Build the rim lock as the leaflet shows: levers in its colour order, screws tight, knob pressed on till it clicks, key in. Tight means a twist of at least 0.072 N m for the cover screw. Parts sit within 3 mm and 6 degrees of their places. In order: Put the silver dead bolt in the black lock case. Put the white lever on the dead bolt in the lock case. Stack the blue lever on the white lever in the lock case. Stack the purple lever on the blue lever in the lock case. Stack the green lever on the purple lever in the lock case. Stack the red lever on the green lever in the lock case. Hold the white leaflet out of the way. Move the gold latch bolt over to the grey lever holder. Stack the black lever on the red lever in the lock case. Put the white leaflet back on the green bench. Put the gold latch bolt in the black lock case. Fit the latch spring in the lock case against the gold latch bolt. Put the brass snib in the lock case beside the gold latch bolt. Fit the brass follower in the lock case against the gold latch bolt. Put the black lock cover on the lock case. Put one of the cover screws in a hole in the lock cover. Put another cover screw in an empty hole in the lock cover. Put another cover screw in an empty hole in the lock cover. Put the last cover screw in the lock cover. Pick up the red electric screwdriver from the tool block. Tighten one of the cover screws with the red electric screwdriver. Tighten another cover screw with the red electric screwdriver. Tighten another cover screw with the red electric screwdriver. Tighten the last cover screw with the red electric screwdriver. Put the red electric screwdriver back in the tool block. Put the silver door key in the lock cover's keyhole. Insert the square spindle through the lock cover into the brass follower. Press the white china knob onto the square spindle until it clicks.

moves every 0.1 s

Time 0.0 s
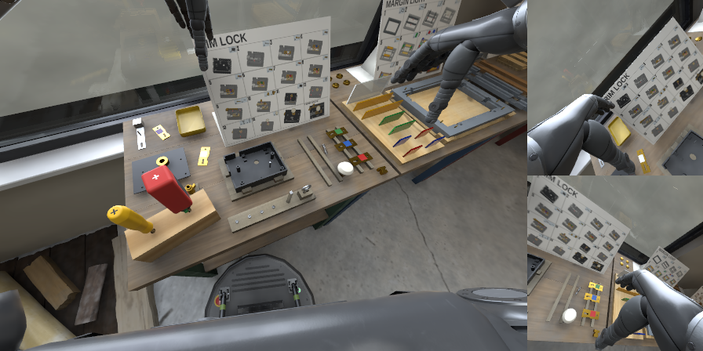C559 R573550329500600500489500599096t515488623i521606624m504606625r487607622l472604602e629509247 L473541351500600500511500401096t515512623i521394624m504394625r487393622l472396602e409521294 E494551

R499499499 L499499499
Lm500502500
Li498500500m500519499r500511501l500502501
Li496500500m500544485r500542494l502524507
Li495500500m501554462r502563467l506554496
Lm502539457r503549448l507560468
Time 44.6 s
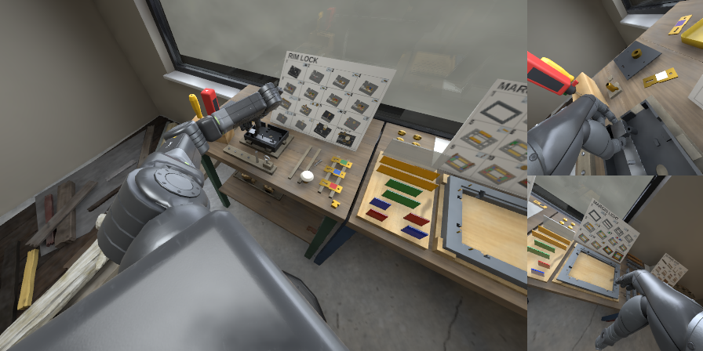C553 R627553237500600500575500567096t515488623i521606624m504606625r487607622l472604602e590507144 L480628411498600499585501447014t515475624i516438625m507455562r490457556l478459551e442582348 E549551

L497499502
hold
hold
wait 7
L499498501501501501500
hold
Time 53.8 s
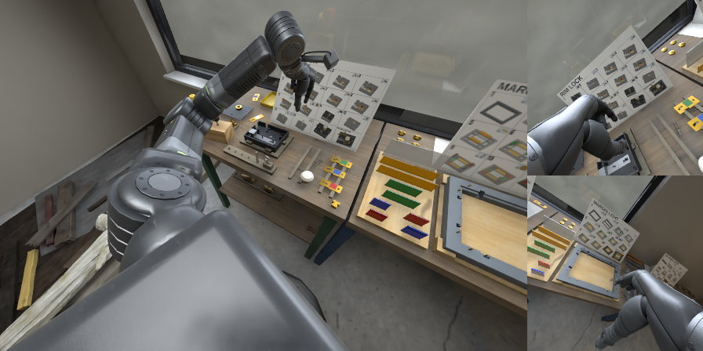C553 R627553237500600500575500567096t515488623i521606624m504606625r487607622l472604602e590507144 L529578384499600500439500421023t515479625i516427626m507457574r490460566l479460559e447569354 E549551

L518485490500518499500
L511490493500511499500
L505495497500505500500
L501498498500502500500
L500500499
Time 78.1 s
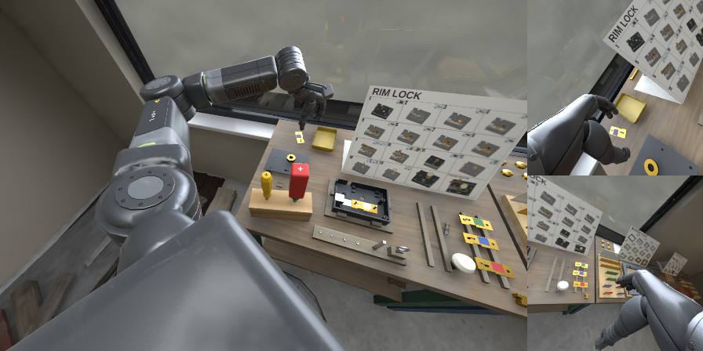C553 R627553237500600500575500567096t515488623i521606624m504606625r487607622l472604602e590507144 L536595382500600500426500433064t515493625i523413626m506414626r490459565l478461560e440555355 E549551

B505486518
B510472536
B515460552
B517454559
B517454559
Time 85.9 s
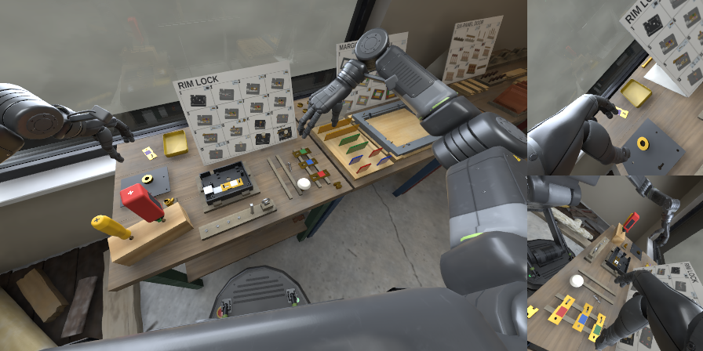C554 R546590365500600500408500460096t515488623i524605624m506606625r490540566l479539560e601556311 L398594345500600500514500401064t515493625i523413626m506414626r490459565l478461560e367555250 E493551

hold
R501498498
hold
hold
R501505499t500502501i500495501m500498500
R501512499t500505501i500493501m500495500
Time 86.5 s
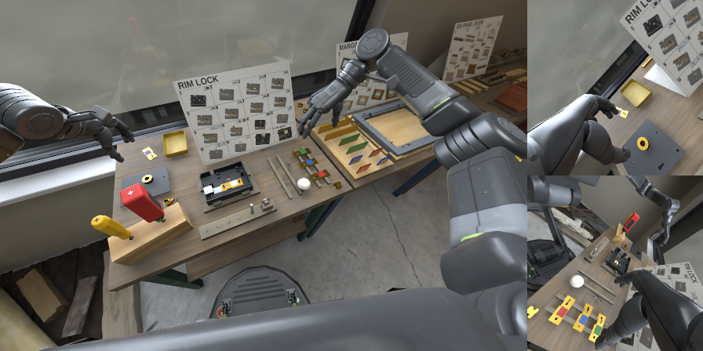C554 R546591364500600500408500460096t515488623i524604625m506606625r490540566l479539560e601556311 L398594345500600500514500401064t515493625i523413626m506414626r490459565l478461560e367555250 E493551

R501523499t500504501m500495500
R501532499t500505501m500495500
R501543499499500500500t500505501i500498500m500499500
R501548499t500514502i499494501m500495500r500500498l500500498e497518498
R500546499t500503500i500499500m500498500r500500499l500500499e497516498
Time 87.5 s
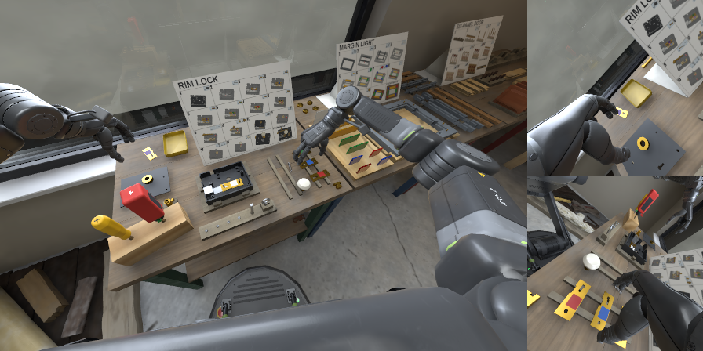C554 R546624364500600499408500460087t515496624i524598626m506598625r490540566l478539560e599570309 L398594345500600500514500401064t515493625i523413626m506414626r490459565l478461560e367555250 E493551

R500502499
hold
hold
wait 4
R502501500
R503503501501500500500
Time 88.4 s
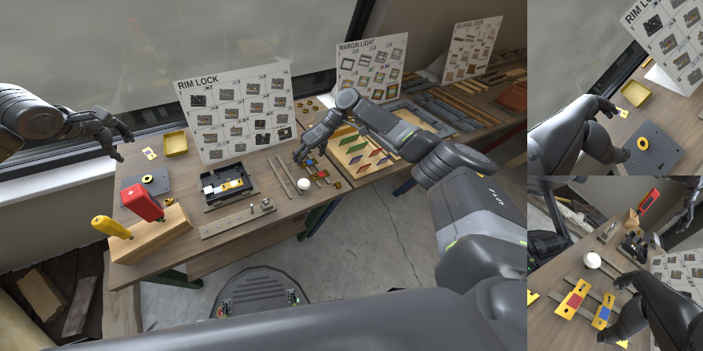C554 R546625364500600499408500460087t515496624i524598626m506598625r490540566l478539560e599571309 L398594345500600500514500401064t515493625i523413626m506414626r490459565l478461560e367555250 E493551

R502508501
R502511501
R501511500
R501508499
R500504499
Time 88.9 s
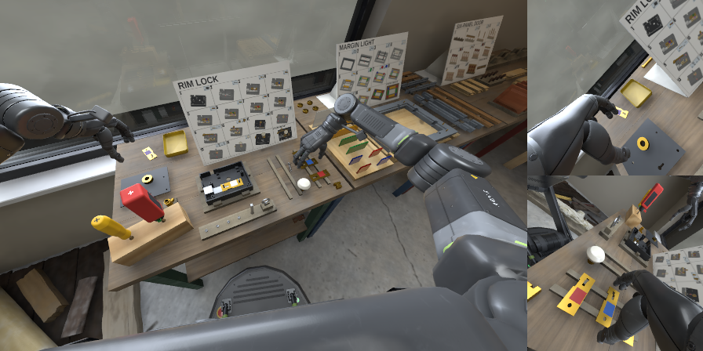C554 R547630365500600500408500460087t515496624i524598626m506598625r490540566l478539560e598573309 L398594345500600500514500401064t515493625i523413626m506414626r490459565l478461560e367555250 E493551

hold
hold
hold
Rt500505500i500496500m500495500
hold
Rt500505500i500496500m500495500
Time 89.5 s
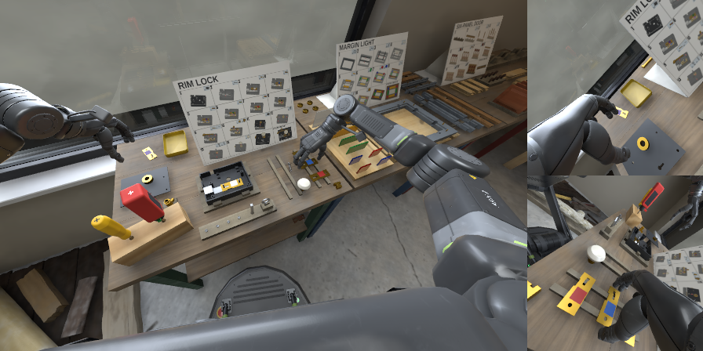C554 R547631365500600500408500460079t515500624i524594626m506593625r490540566l478539560e598573309 L398594345500600500514500401064t515493625i523413626m506414626r490459565l478461560e367555250 E493551

Rt500505500i500496500m500495500
Rt500505500m500495500
Rt500505500i500496500m500495500
Rt500505500i500497500m500495500
Rt499500500i500496500m500501500
Rt500499500i500496500
R501500499t500501500i500501500m500499500
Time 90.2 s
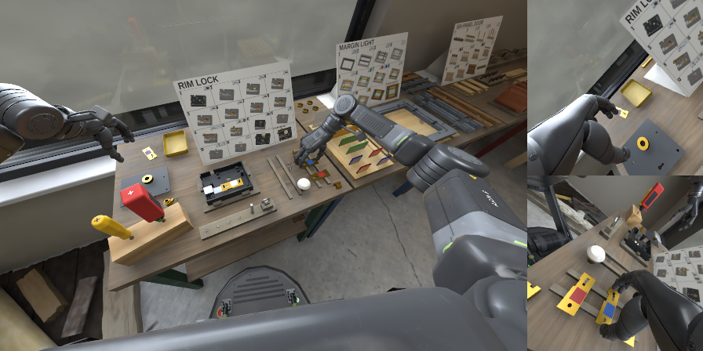C554 R547631365500600500408500460068t515505624i524587626m506589625r490540566l478539560e598573309 L398594345500600500514500401064t515493625i523413626m506414626r490459565l478461560e367555250 E493551

Rt500509500i500498500m500495500r500500499l501500499
Rr500501498l501500498
Rt500508500i500497500m500495500r500500497
Rt501508500i500495500m500494500r500500497l500500498
Rt501509499i500495500m500494499l500501498
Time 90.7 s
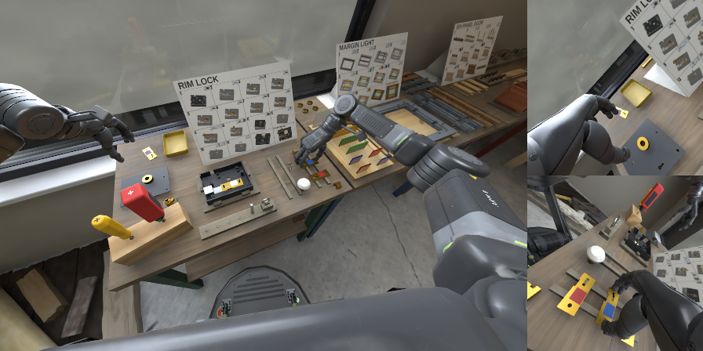C554 R547630365500600500408500460058t515512625i524584626m506586625r490540563l479539557e598573309 L398594345500600500514500401064t515493625i523413626m506414626r490459565l478461560e367555250 E493551

Rt501510499m500493499r500501498
Rt501511499i500497500r500501498l500501498
R501500499t501512499i499496500m500492499r500501498
R501497499t501513499m500491499r500501498
R501493499t501515499i499495500l500500499
R500487499
R500484499t501517498i500494500m500489499r500500499l500500499
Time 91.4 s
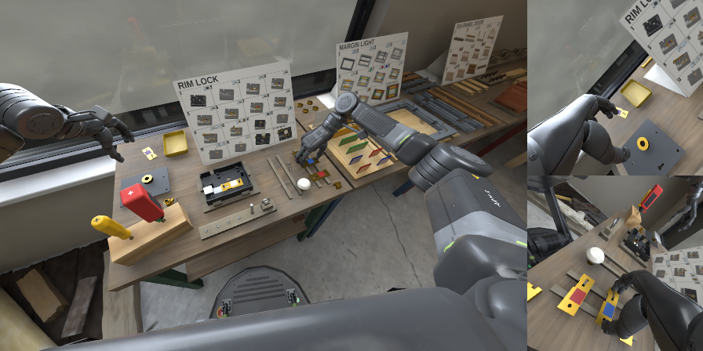C554 R547628365500600500408500460058t515512625i523583626m506586626r490542560l478540554e599572309 L398594345500600500514500401064t515493625i523413626m506414626r490459565l478461560e367555250 E493551

R500483499
R500485500t501519497i500492499m500488498r500501498l500501499
R500489500t502520497m500487497
R500494499t502522496i499491499l501501499
hold
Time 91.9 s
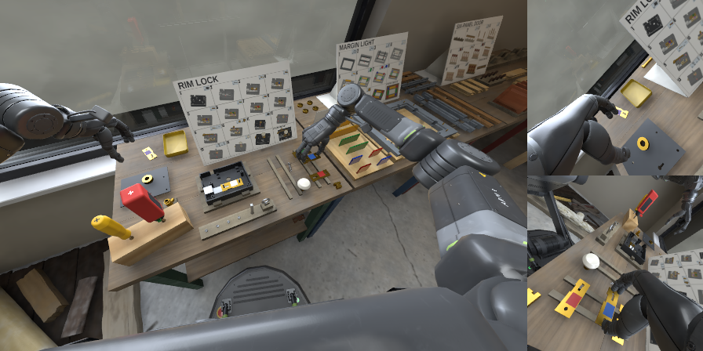C554 R547622365500600500408500460057t514512625i524583625m507586626r490542558l478541553e600570309 L398594345500600500514500401064t515493625i523413626m506414626r490459565l478461560e367555250 E493551

R501498499t502524496i499490499m499486497r499500499l500500499
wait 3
Rt503525495r500501499l500500499
hold
hold
R495498497
R488498495e499497501
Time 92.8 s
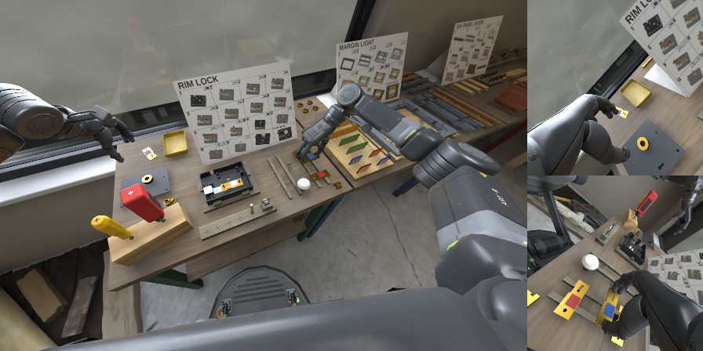C554 R545622364500600500408500460057t514512624i523583625m506586626r490543556l478541551e600570309 L398594345500600500514500401064t515493625i523413626m506414626r490459565l478461560e367555250 E493551

R477496490
R467495487
R457494483
R451493481500501500500
R450493480e485500509
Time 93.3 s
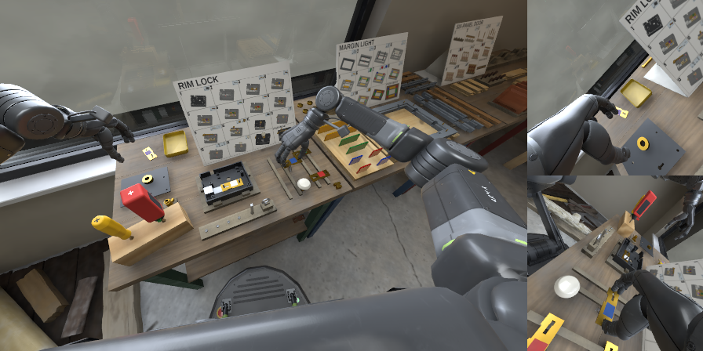C554 R525620357501600500408500461057t514512624i523583625m506586626r490543556l478541551e596571311 L398595345500600500514500401064t515493625i523413626m506414626r490459565l478461560e367555250 E493551

R449493479
R449492479500501500500
R449493479499501499500
R449493480
R448493480e469499512
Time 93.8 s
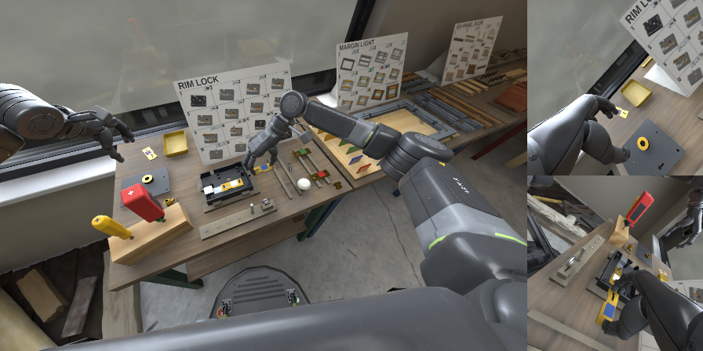C554 R498617346502600499408501461057t514512624i523583625m506586626r490543556l478541551e584571317 L398595345500600500514500401064t515493625i523413626m506414626r490459565l478461560e368555250 E493551

R449493480500501500500e469497511
R451494480e467497510
R457496482
R465498486
R478503490
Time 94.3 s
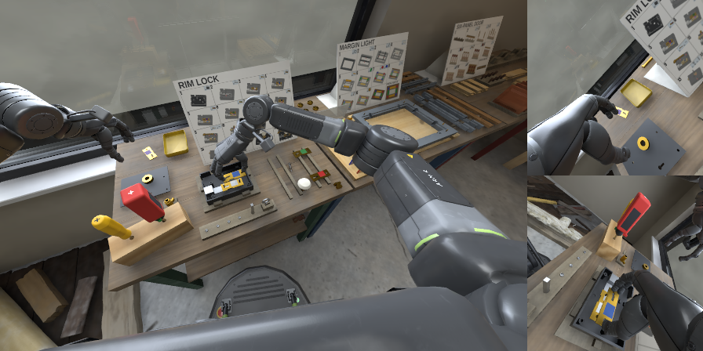C554 R476615338502600499407502462057t514512624i523583625m506586626r490543556l478541551e568570321 L399594345500600500514500401064t515493625i523413626m506414626r490459565l478461560e368555250 E493551

R488507494
R495509497
R499509498
R501507499
R501504499
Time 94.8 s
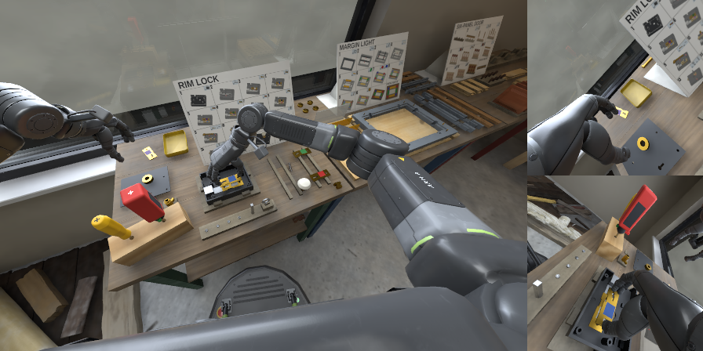C554 R474620337502600499407502462057t514512624i523583625m506586626r490543556l478541551e565573321 L399594345500600500514500401064t515493625i523413626m506414626r490459565l478461560e368555250 E493551

hold
R501499499
hold
R501498500500501500500
hold
hold
R501499499
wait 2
R502499499
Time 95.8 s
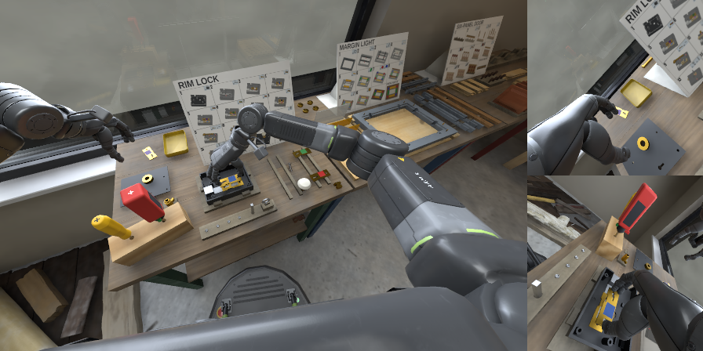C554 R474620337502600499407502463057t514512624i523583625m506586626r490543556l478541551e565573320 L399594345500600500514500401064t515493625i523413626m506414626r490459565l478461560e368555250 E493551

R503500500
R503501500
R503502500
R502503499
R502504499
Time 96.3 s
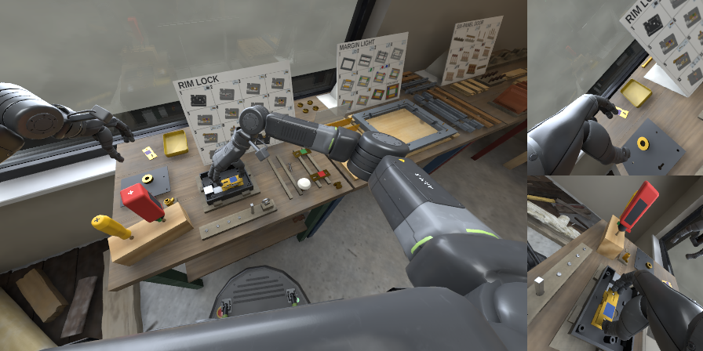C554 R474622337502600499407502463057t514512624i523583625m506586626r490543556l478541551e566574320 L399594345500600500514500401064t515493625i523413626m506414626r490459565l478461560e368555250 E493551

R501504499
R501504500
R501504499
R501503499
hold
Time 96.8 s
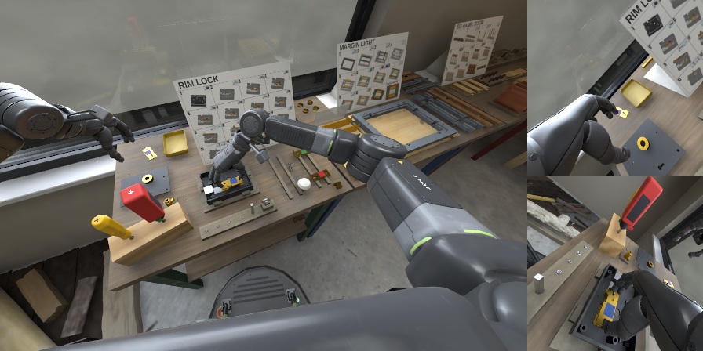C554 R474624337502600499407502463057t514512624i523583625m506586626r490543556l478541551e566575320 L399594345500600500514500401064t515493625i523413626m506414626r490459565l478461560e368555250 E493551

hold
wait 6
Rt503522497i499491500m500487498
Rt502511499i500496500m500493499r500498504l501498502
Rt502499500i500502500m500499499r501496506l501499504
Rt501494500i500504500m500501500r500499505l501499505
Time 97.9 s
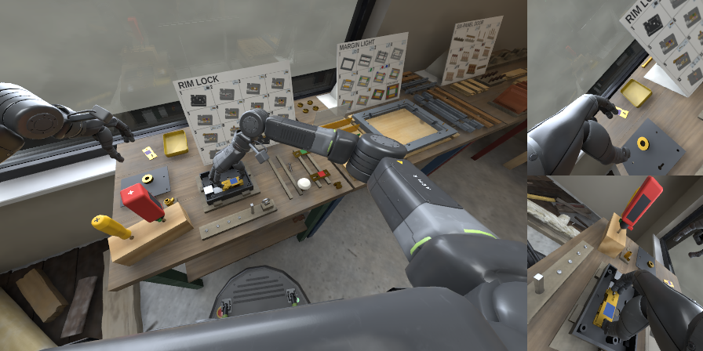C554 R474624337502600499407502463058t514512624i523584626m506586625r490540561l478540554e566575320 L399594345500600500514500401064t515493625i523413626m506414626r490459565l478461560e368555250 E493551

Rt502493500i500505500m500502500r500500503
Ri500503500r500500502
Rt500499500m500501500r500500502l500500502
Rr500500502
Rr500500502l500500502
Rr500500502
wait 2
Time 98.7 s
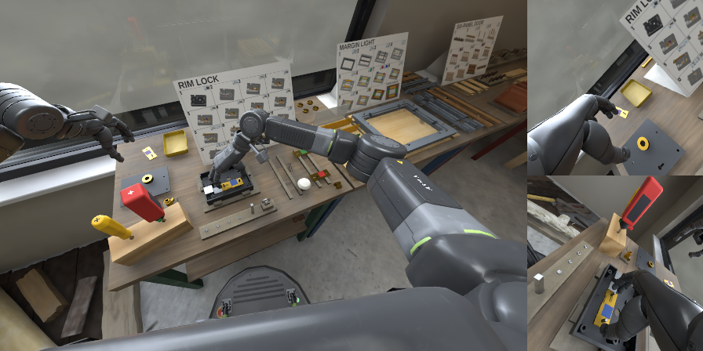C554 R474624337502600499407502463066t515506624i524588626m506588626r490540566l479539559e566575320 L399594345500600500514500401064t515493625i523413626m506414626r490459565l478461560e368555250 E493551

Rl501499501
hold
R501497499
R501494499
R501488500
R501481500
R503476500500502500500e503486504
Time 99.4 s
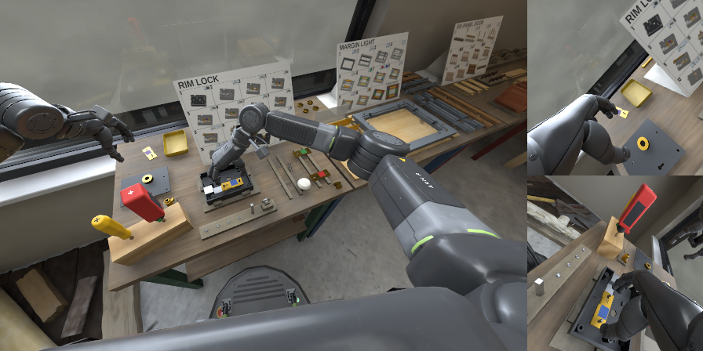C554 R474618337502600499407502463066t515506624i524588626m506588626r490540566l479539560e566573320 L399594345500600500514500401064t515493625i523413626m506414626r490459565l478461560e368555250 E493551

R508473502500504500500e509484503
R519475505500509500500e520486501
R530479508500515500500e532489497
R540484511500521500500e542491492
R548487514500525500500e550491486
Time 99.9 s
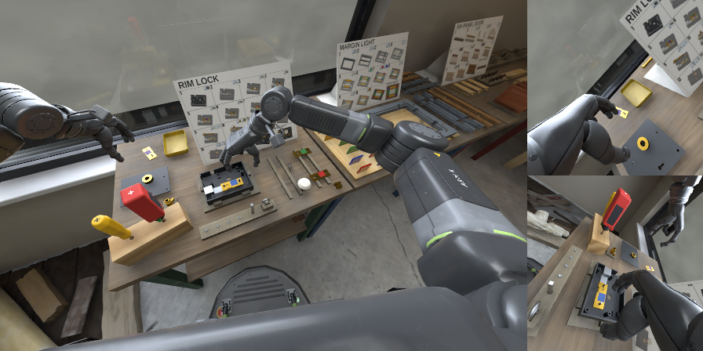C554 R488608341502600498401502488066t515506624i524588626m506588626r490540566l479539560e579566319 L399594345500600500514500401064t515493625i523413626m506414626r490459565l478461560e368555250 E493551

R553490515500527500500e552492481
R554490515500527500500e550491478
R554490515500528500500
R554490515500528500500
R554491515500528500500
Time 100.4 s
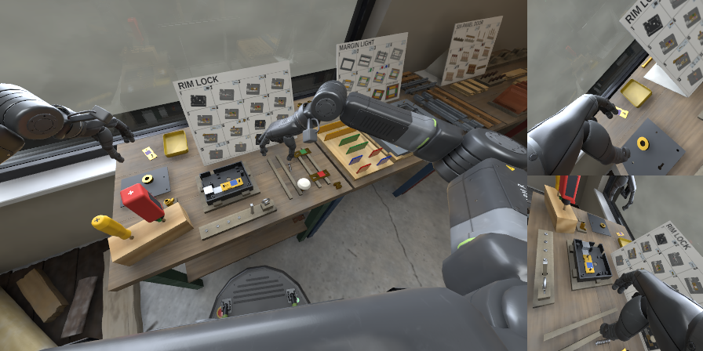C554 R515603350500600498407501538066t515506624i524588626m506588626r490540566l479539560e604562308 L398595345500600500514500401064t515493625i523413626m506414626r490459565l478461560e367555250 E493551

R554491515500528500500
R553490515501528500500
R554490515501528499500
R554490515500527499500e523488476
R554490515500527499500e520488477
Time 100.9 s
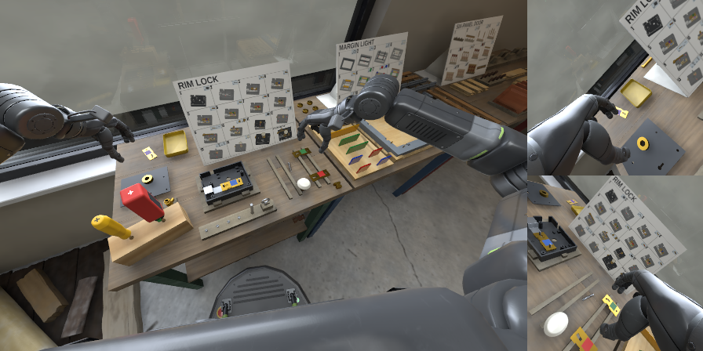C554 R543599359499600498437501578066t515506624i524588626m506588626r490540566l479539560e620557294 L398594345500600500514500401064t515493625i523413626m506414626r490459565l478461560e367555250 E493551

R553490515501528499500
R553490515501528499500
R550491514500526500500
R545492512500523500500
R534493509500518499500
